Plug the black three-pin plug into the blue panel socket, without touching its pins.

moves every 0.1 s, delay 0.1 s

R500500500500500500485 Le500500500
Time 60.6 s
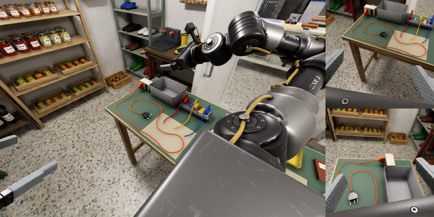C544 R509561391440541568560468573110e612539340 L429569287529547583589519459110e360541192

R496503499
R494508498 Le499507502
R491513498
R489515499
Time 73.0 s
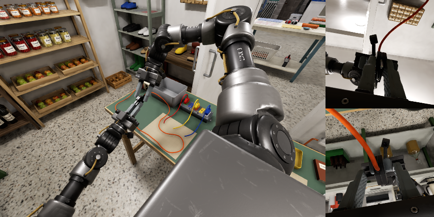C544 R475599368462575445582500443037e556529371 L474602367555469578418500557014e423615249

R500500499500500500470
hold
hold
hold
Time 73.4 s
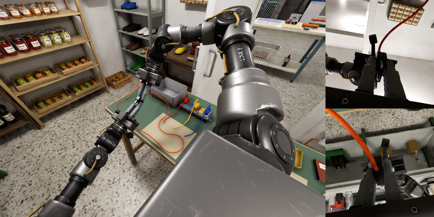C544 R475600368462575445582500443014e556529371 L474602367554469578418500557014e423615249

L501499499500500500526
hold
hold
L500500500
hold
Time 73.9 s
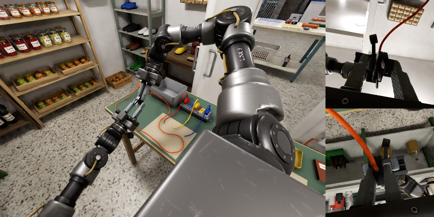C544 R475600368462575445582500443014e556529371 L474602367554469578418500557040e423615249

hold
R501499501 L498501497500500500505
R503497504 L494503492
R507496509 L490505487
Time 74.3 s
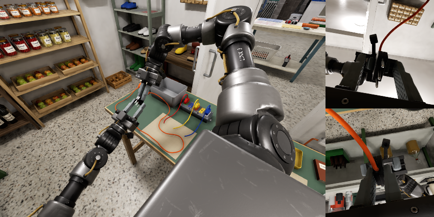C544 R475599368462575445582500443014e556529371 L474603367554469578418500557045e423615249

R511495514 L487507482
R517495519503500497500 L487508480501500500525
R525498522507501494500 L486508479
R532504523511501490500 L486507480
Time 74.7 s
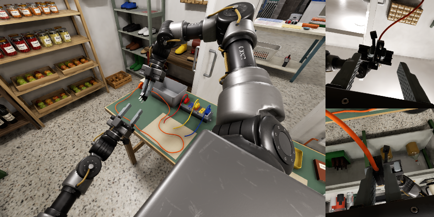C544 R480598374464577447582500443014e557527370 L469605360554469578418500557066e418619243

R539510521515501486500 L488506482
R543514519518501483500 L492505487
R545517517520502482500 L496502493
R545519515521502482500e511493494
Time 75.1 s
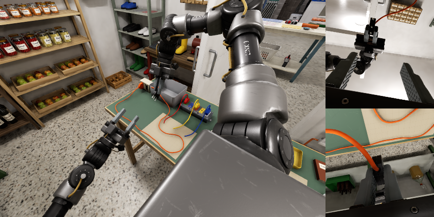C544 R496602383478591465581496441014e559520368 L465608354554469578418500557070e414622236

R545520514521502482500
R544519515521502482500
R543518516522503482500
R542518518522503483500
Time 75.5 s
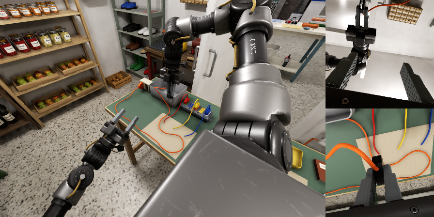C544 R513609389500600492578495437014e563518365 L465607354554469578418500557070e413622236

R541517521522502483500e495495500
R538515523522502484500e486492500
R534513524521502485500e480494502
R527510523519502487500
